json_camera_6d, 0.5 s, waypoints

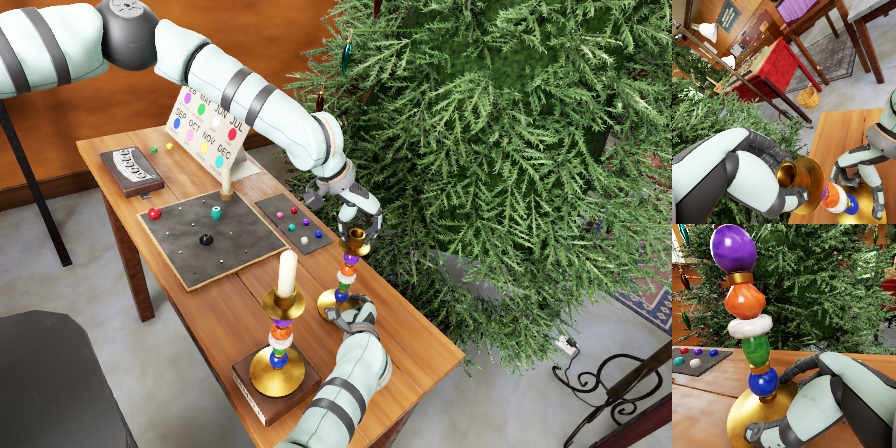R 15 175 807, -58 -1 81, 77 -34 54, 38, tips 21 5 104, 19 75 106, 5 37 56. L 35 22 690, -16 75 64, -98 -4 -19, 22, tips 16 -22 104, 20 -58 105, 4 -56 105. Base. Camera 662, 15 -75 -64
{"right": {"position": [0.015, 0.175, 0.807], "rotation": [-0.267, -0.942, -0.204, 0.769, -0.335, 0.544], "gripper": 0.038, "thumb": [0.021, 0.005, 0.104], "index": [0.019, 0.075, 0.106], "middle": [0.005, 0.037, 0.056]}, "left": {"position": [0.035, 0.022, 0.690], "rotation": [0.123, 0.655, -0.746, -0.980, -0.037, -0.195], "gripper": 0.022, "thumb": [0.016, -0.022, 0.104], "index": [0.020, -0.058, 0.105], "middle": [0.004, -0.056, 0.105]}, "base": [0.000, 0.000, 0.000]}

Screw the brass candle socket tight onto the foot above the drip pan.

{"right": {"position": [0.011, 0.185, 0.814], "rotation": [-0.264, -0.947, -0.183, 0.763, -0.321, 0.560], "gripper": 0.023, "thumb": [0.013, 0.011, 0.104], "index": [0.013, 0.068, 0.106], "middle": [0.005, 0.037, 0.056]}, "left": {"position": [0.037, 0.022, 0.692], "rotation": [-0.126, 0.623, -0.772, -0.980, -0.200, -0.002], "gripper": 0.027, "thumb": [0.015, -0.021, 0.104], "index": [0.021, -0.061, 0.105], "middle": [0.004, -0.060, 0.105]}, "base": [0.000, 0.000, 0.000]}
